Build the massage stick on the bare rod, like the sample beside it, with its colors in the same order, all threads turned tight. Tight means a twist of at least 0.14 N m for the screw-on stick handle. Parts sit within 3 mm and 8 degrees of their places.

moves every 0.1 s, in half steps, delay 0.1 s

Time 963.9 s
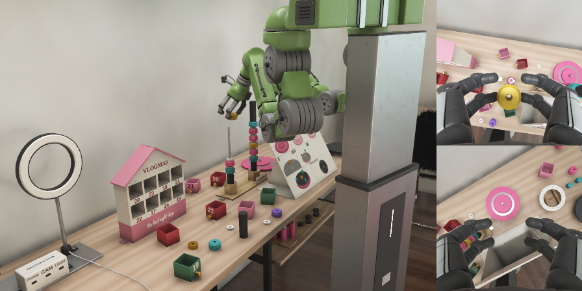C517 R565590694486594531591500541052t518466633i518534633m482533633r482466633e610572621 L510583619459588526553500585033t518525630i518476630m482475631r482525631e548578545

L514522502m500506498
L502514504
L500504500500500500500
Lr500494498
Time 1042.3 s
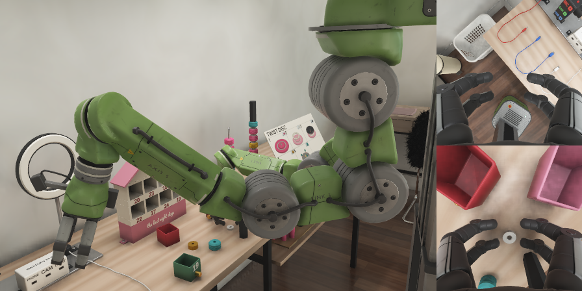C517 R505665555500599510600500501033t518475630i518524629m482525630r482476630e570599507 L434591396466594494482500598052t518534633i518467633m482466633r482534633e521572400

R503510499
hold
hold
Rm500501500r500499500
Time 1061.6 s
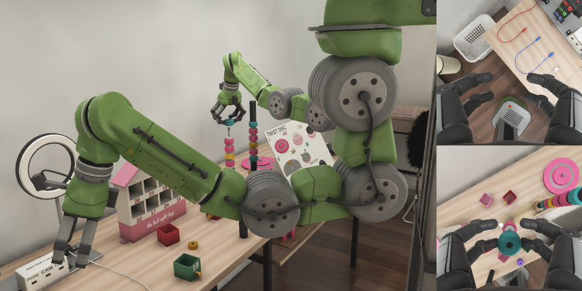C517 R506589628486595529590500543033t518475630i518524630m482525630r482475630e554557549 L434591396466594494482500598052t518534633i518467633m482466633r482534633e522572400

R500508500
R501510498
R501514498
R501518498
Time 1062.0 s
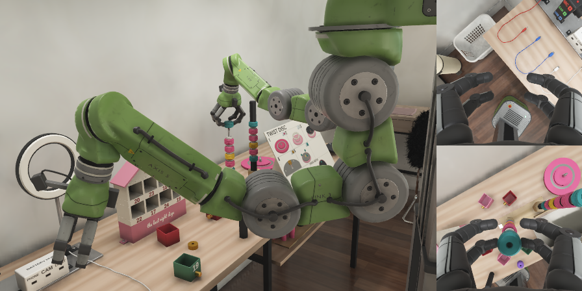C517 R505592628486595529590500543033t518475630i518524630m482525630r482475630e554558550 L434591396466594494482500598052t518534633i518467633m482466633r482534633e522572400

R502524496m500493498
R502532496
R502530496
R503522497
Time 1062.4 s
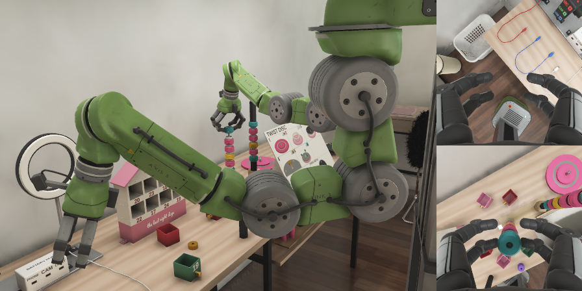C517 R505599628486595529590500543033t518475630i518524630m482525631r482475630e555562549 L434591396466594494482500598052t518534633i518467633m482466633r482534633e522572400

R501512498
R501504498r500508498
hold
hold
hold
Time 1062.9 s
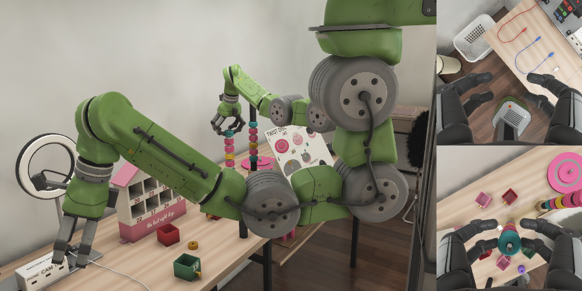C517 R505601628486595529590500543033t518475630i518524630m482525631r482475631e555563548 L434591396466594494482500598052t518534633i518467633m482466633r482534633e522572400

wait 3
R502496496t500494500i500506500m500498498r500501498
Ri500507500m500500498r500499498
Rm500501498r500499498
Rm500502499r500498499
Rm500502499
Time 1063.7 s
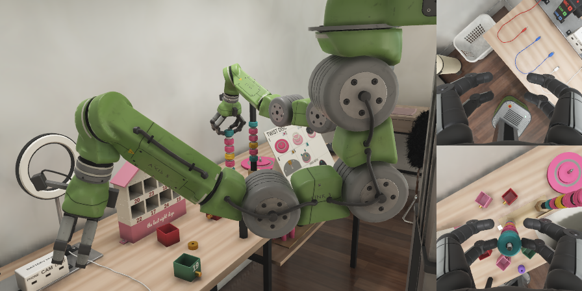C517 R505600628486595529590500543044t518470630i518530631m482526629r482473629e555563548 L434591396466594494482500598052t518534633i518467633m482466633r482534633e522572400

Rm500503500r500497500
Rm500503501r500497501
Rm500503502
R505488494r500498501
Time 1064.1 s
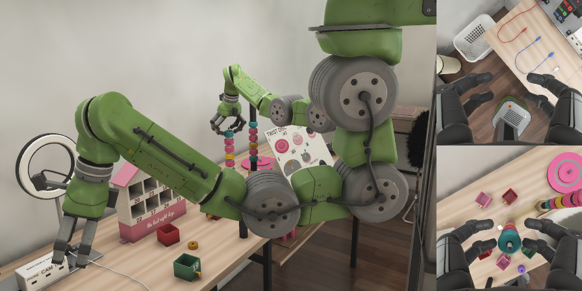C517 R505600628486595529590500543046t518469630i518531631m482530629r482470630e555563548 L434591396466594494482500598052t518534633i518467633m482466633r482534633e522572400

R508470486
R517456468498498499500
R527452444497496497500
R535468422494492495500
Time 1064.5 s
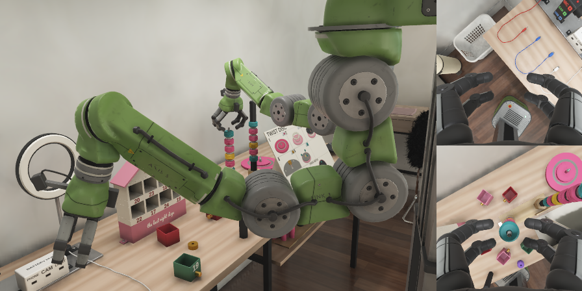C517 R507594624486595528590500544046t518469630i518531631m482531631r482469630e556562547 L434591396466594494482500598052t518534633i518467633m482466633r482534633e522572400

R539498404491490491500
R537530394487488490500
R526550393487488490500
R513562394487488490500
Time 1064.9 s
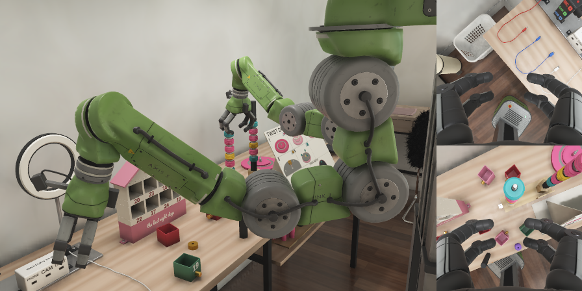C517 R515597601490597521585498552046t518469630i518531631m482531631r482469630e563570532 L434591396466594494482500598052t518534633i518467633m482466633r482534633e521572401

R502566398487488490500
R499566396486488492500
R498562394488490492500
R497558391490490493500
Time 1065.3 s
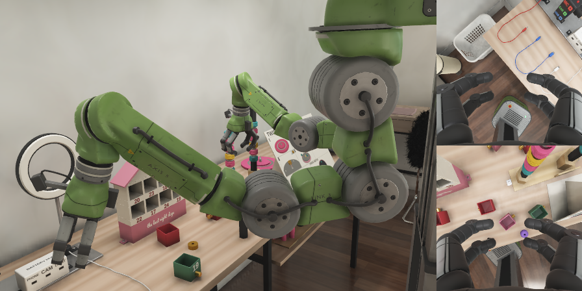C517 R515609581494599513581498558046t518469630i518531631m482531631r482469630e567576522 L434591396466594494482500598052t518534633i518467633m482466633r482534633e521572401

R499554390489490495500
R502552389489492495500
R504550390489492495500
R506554395491492496500
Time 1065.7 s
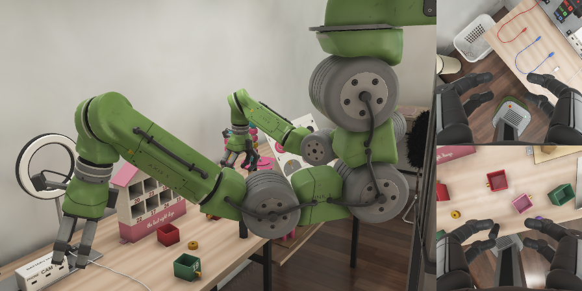C517 R515621558497600506577498564046t518469630i518531631m482531631r482469630e573582509 L434591396466594494482500598052t518534633i518467633m482466633r482534633e521572401

R506558404491492496500
R507562422493494497500
R504560447495496498500
R502550470
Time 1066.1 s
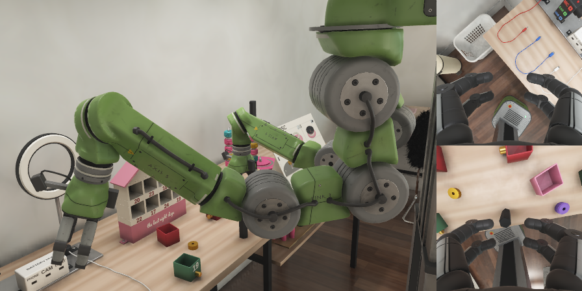C517 R516635538500600501573499568046t518469630i518531631m482531631r482469630e581590499 L434591396466594494482500598052t518534633i518467633m482466633r482534633e521572401

R501534487
R502520495
hold
hold
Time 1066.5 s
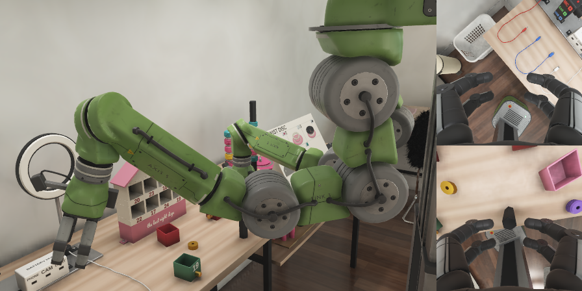C517 R516640536500600500573500568046t518469630i518531631m482531631r482469630e582592498 L434591396466594494482500598052t518534633i518467633m482466633r482534633e521572401

hold
hold
R502500501
R503502503
hold
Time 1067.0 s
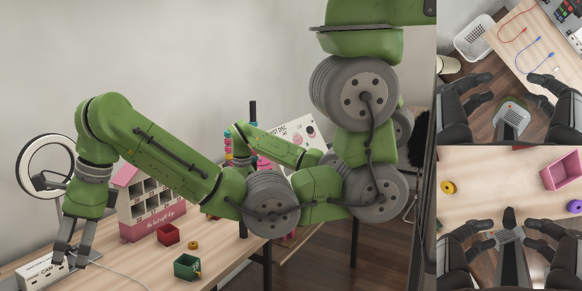C517 R516640536500600500573500568046t518469630i518531631m482531631r482469630e582592498 L434591396466594494482500598052t518534633i518467633m482466633r482534633e521572401

hold
hold
R502504501500492500500t500506500i500495500m500495500r500505500
R500512500500484500500
R501522498500478500500t500505500i500495500m500495500r500505500
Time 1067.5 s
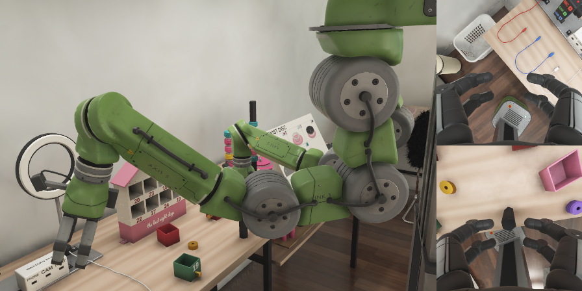C517 R516641537500600500572500570044t518471630i518530631m482530631r482470630e582592498 L434591396466594494482500598052t518534633i518467633m482466633r482534633e521572401

R503532499500476500500t500503500i500495500m500495500r500505500
R503542499500482500500
R500544500t500497500i500499500m500499500r500501500
R502536501t500500499i500496499m500496499r500503499
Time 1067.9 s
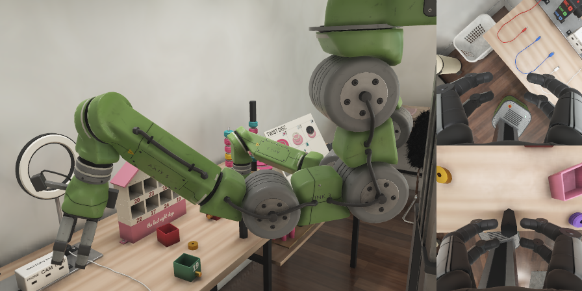C517 R516648536500600500560500580032t518476630i518524630m482524631r482476630e582594498 L434591396466594494482500598052t518534633i518467633m482466633r482534633e521572401

R502522501t500500501i500499500m500499500r500501500
Rt500501500i500498500m500498500r500502500
R503502499t500502501i500501501m500501501r500499501
Rm500501500
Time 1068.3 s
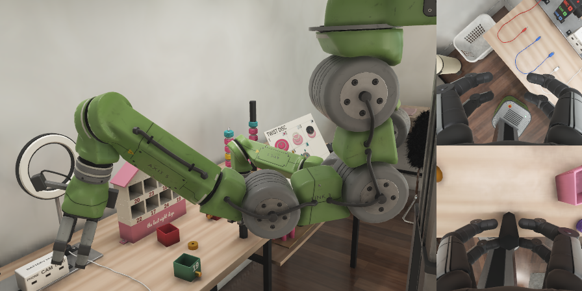C517 R516653537500600500560500580030t518476631i518522630m482522630r482478630e582596498 L434591396466594494482500598052t518534633i518467633m482466633r482534633e521572401

Rt500501500i500501500
Rt500503500i500497500m500497500r500503500
Rt500505500i500495500m500495500r500505500
Ri500495500m500495500r500505500
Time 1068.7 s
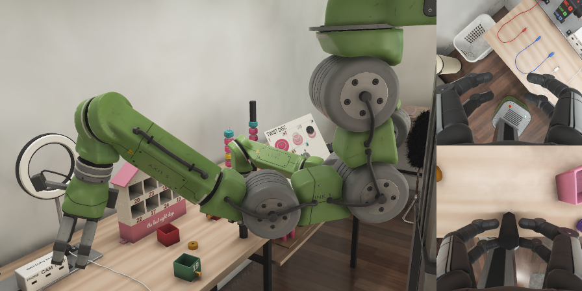C517 R516653537500600500560500580025t518480631i518520631m482520631r482479631e583596498 L434591396466594494482500598052t518534633i518467633m482466633r482534633e521572401

Rt500504500i500495500m500495500r500505500
Ri500495500m500495500r500505500
Rt500503500i500495500m500495500r500505500
Rt500503500i500495500m500495500r500505500
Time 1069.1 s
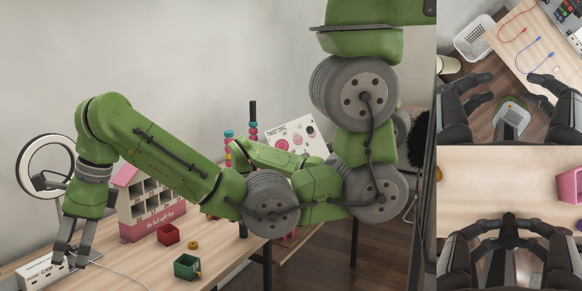C517 R516653537500600500560500580016t518483631i518515631m482515631r482485631e583596498 L434591396466594494482500598052t518534633i518467633m482466633r482534633e521572401

Rt500504500i500495500m500495500r500505500
Rt500504500i500495500m500495500r500505500
Rt500504500i500495500m500495500r500505500
Rt500504500i500495500m500495500r500505500
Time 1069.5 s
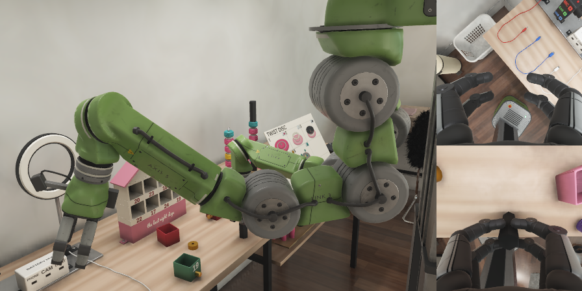C517 R516653537500600500560500580006t518488631i518510631m482510631r482490631e583596498 L434591396466594494482500598052t518534633i518467633m482466633r482534633e521572401

Rt500500499i500495499m500500499r500506499
Rt500503497i500494496m500495496r500506496
Rt500507494i500489492m500489492r500511492
R502498501t500509494i500486490m500485490r500514490
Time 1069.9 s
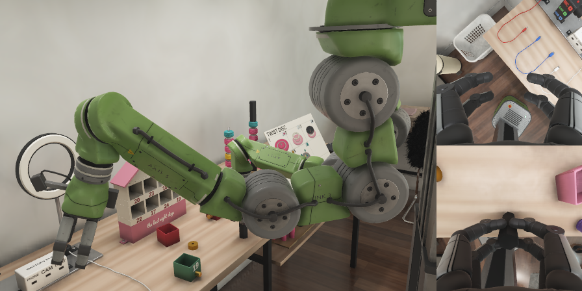C517 R516653537500600500560500580003t518489630i518508631m482509631r482492631e583596498 L434591396466594494482500598052t518534633i518467633m482466633r482534633e521572401

R502490501
R502480501t500510495i500485490m500484491r500515490
R502466501m500485491
R499452506
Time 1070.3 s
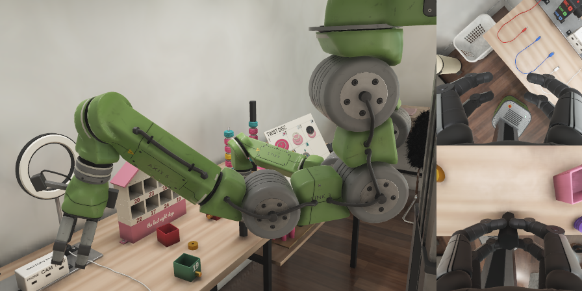C517 R516651537500600500560500580002t519490631i518508631m482508631r482492631e583595498 L434591396466594494482500598052t518534633i518467633m482466633r482534633e521572401

R499436522500504500500
R499422541498506499500
R497418565500510500500
R495420583500514500500
